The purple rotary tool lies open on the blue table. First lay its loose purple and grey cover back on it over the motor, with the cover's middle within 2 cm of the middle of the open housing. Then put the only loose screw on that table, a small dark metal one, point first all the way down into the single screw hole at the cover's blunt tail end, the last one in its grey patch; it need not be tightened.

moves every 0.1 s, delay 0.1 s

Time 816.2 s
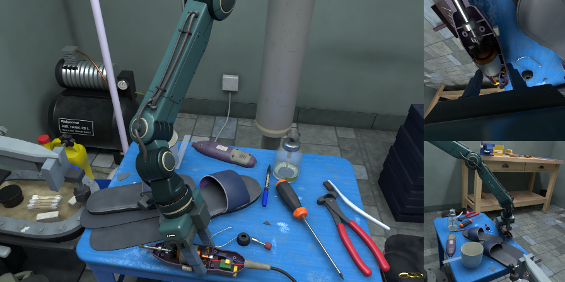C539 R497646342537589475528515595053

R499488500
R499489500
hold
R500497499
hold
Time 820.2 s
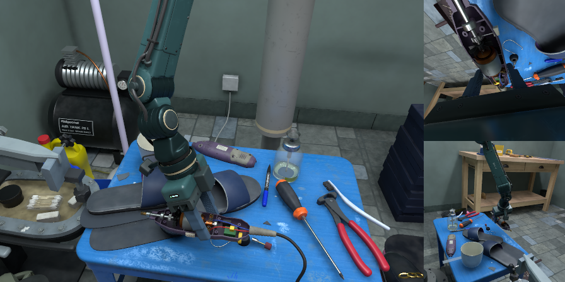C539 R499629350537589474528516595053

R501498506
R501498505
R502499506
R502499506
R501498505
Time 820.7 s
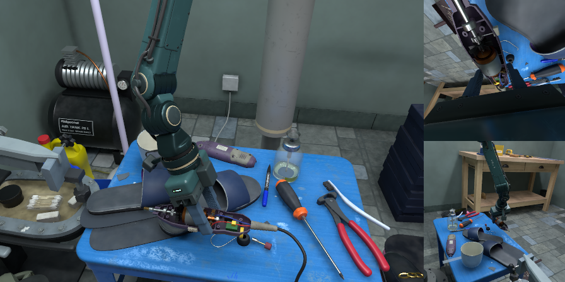C539 R500629353537589474528516595053

R501498505
R501499506
R502499506
R502498506
R501498505
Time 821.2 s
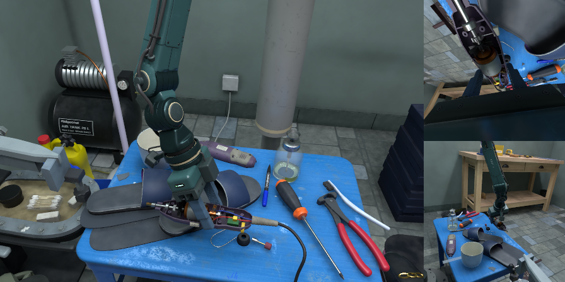C539 R501629356537589474528516595053

R501499506
R502499506
R502498505
R501498504
hold
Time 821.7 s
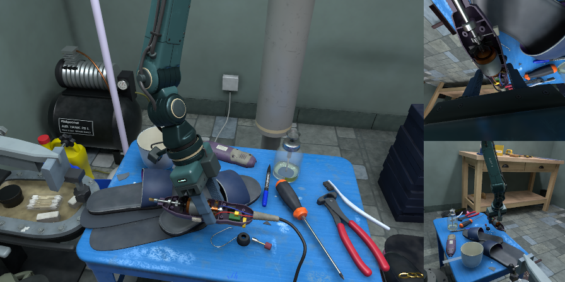C539 R501629358537589474528516595053

R500499500500499500500
hold
hold
hold
hold
R501497500500499502500
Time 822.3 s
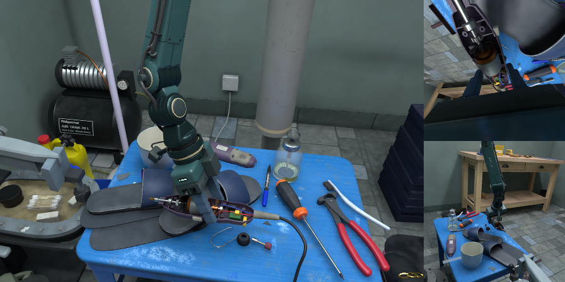C539 R502629359537589474528516595053

R503495500500499506500
R505493501500499510500
R506492501501499512500
R506492501501499512500
R506492500501499512500
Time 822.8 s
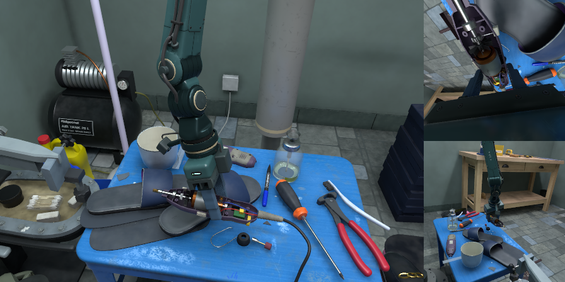C539 R504627359523594475524519595053

R507491500501499513500
R507491500501499513500
R507492501500499513500
R507492501500500513500
R508492501500500513500
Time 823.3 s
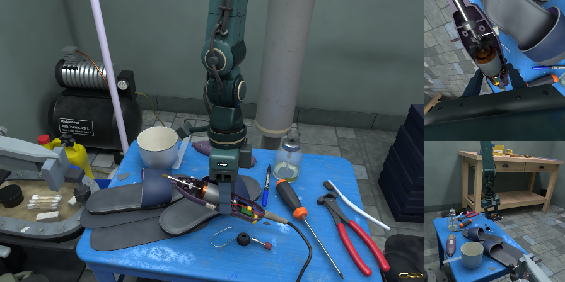C539 R508622359498597476517524596053

R508492500500499513500
R508492501500499513500
R509492501500499513500
R509492501500499513500
R508492501499499513500
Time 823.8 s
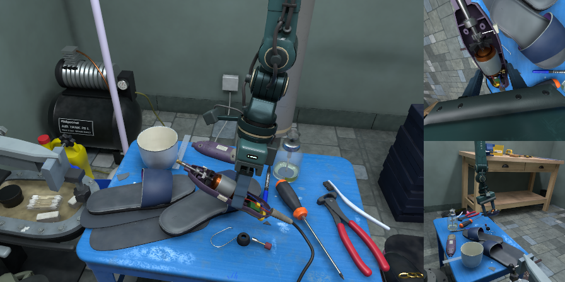C539 R512619359478594475511527596053

R508492501499499513500
R509492501500499513500
R509492501500499513500
R508492501500499512500
R507493501500500510500
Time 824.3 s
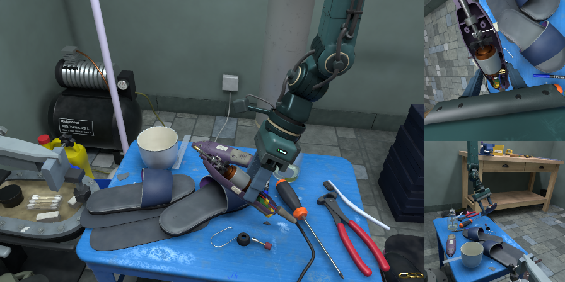C539 R517615360455585474501530595053

R505495500499500507500
hold
R500498500500500502500
hold
R501499501
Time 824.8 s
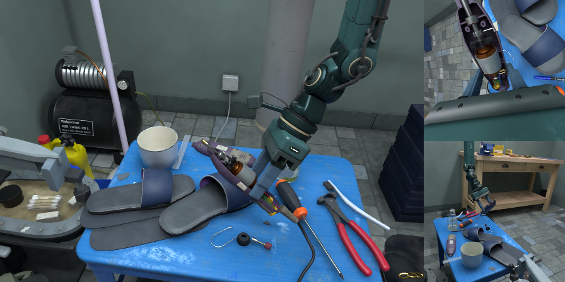C539 R518613360449582473500531595053

hold
hold
R500499500
hold
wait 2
R499492501500500502500
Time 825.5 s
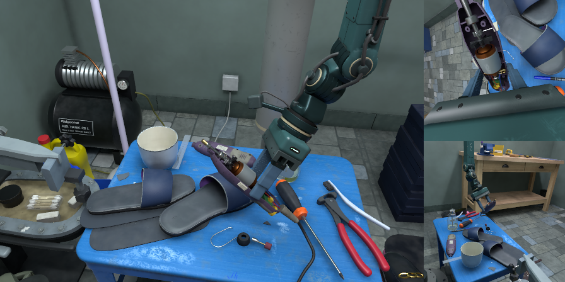C539 R518614360449582473500531595053

R498485502498500504500
R498482502497500504500
R498482503497499504500
R499482503497499506500
R501483504496500508500
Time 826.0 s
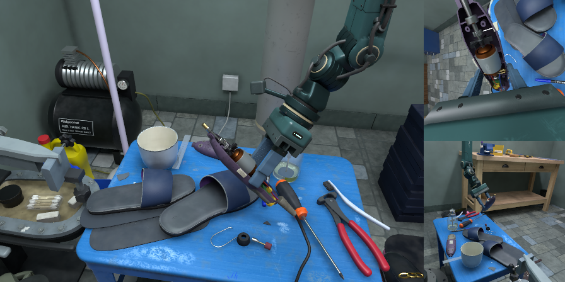C539 R517606361445577469497535593053

R504485505495500510500
R507488506495500511500
R508490506495500512500
R508492505495500512500
R509492504495500512500
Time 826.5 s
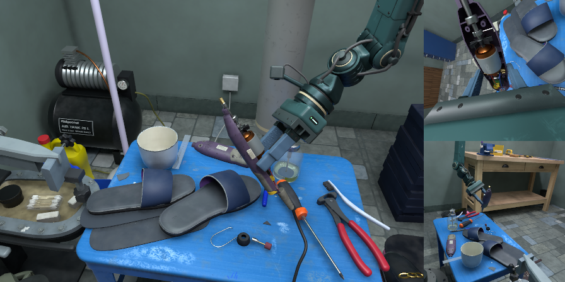C539 R520600363431562463490543590053

R509493505495500512500
R509495505495500512500
R509498504496499513500
R509500503496499513500
R509501503496500512500
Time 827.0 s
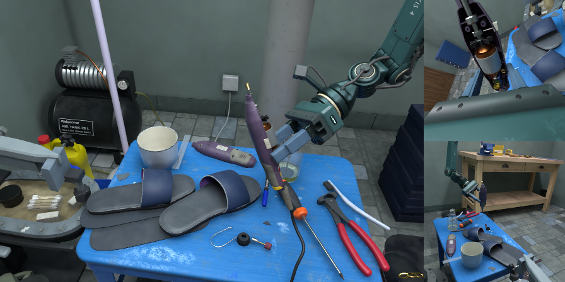C539 R525597365420542457479547586053

R509502503497500512500
R510503502498499513500
R510504501498498513500
R510504501499499512500
R508503501500499510500
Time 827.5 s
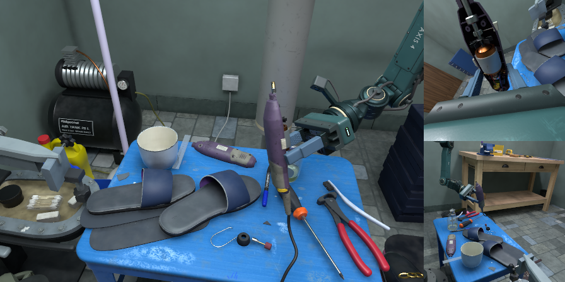C539 R530599366413520455467545583053

R506502500500499507500
R503501500
hold
hold
hold
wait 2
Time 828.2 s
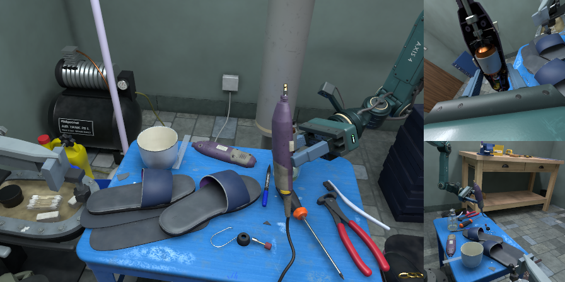C539 R532600366412513454463543582053

hold
R499497497502498501500
R499495494504495501500
R498493491506492500500
R497493489508491500500
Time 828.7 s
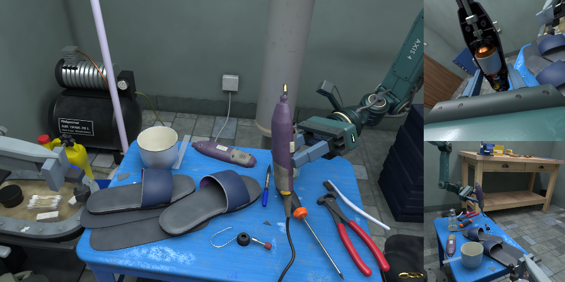C539 R532599365415515450459539582053

R497494489508490501500
R498495489508489501500
R499497490508489501500
R500499489508490501500
R500501490508490501500
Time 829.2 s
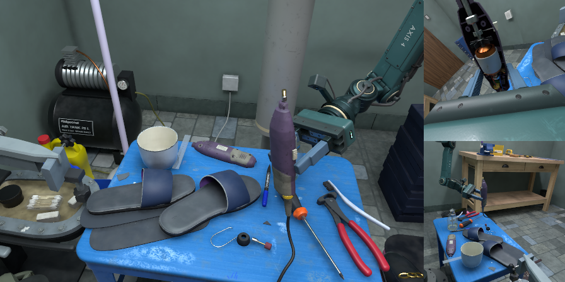C539 R531597358427524436441526577053

R501501490507489500500
R501502490506488500500
R502503491506488501500
R502505493505490501500
R502506494504491501500
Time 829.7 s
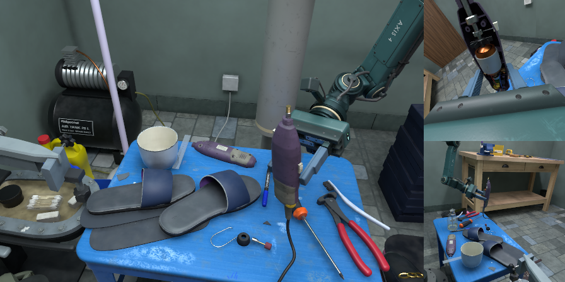C539 R532599353442532425426517565053

R501510497502494501500
R502512500500498501500
R501508501499500501500
hold
hold
